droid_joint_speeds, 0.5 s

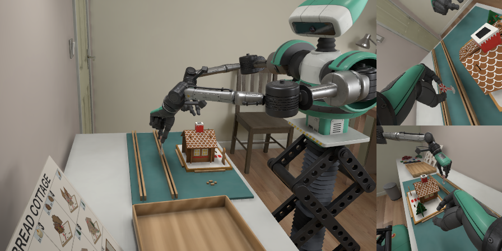R joints 57 74 -61 92 135 -63 -33, 452 -255 960, -34 51 -79, 74 67 11, 9, tips 15 30 124, 15 63 125, 6 44 74, -10 41 66, -22 39 60. L joints 88 15 -88 56 104 -51 -51, 634 -21 937, 21 3 -98, -16 99 0, 13, tips 16 -26 124, 16 -64 126, 6 -45 63, -10 -43 56, -22 -41 51. Torso joints 274. Base. Camera 788 1154 1387, -20 -93 -32, -98 20 5

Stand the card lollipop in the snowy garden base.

[0.00, 0.00, 0.00, 0.00, 0.00, 0.00, 0.00, 0.91, 0.000, 0.000, 0.000, 0.000, 0.000, 0.000, 0.000, 0.000, 0.000, 0.000, 0.000, 0.000, 0.000, 0.000, 0.000, 0.29, 0.22, -0.06, 0.59, -0.03, -0.07, 0.43, 1.00, 0.000, 0.000, 0.000, 0.000, 0.000, 0.000, 0.000, 0.000, 0.000, 0.000, 0.000, 0.000, 0.000, 0.000, 0.000, 0.000, 0.000, 0.000, 0.000]
